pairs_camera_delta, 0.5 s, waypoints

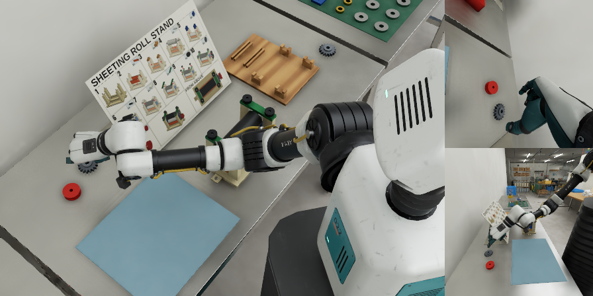R -350 30 1332, -18 17 97, -98 8 -19, 48, tips 14 4 125, 15 89 126, 6 44 74, -10 41 66, -22 39 60. Base. Camera 1233, 0 -57 -82

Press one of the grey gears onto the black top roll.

position x=-32 y=-23 z=+55 rotation rx=+10.9 ry=-12.1 rz=-18.6 grip=-1 thumb thumb_x=+0 thumb_y=+0 thumb_z=+0 index index_x=+0 index_y=+0 index_z=+0 middle middle_x=+0 middle_y=+0 middle_z=+0 ring ring_x=+0 ring_y=+0 ring_z=+0 little little_x=+0 little_y=+0 little_z=+0 | base forward=+0 left=+0 turn_left=+0.0
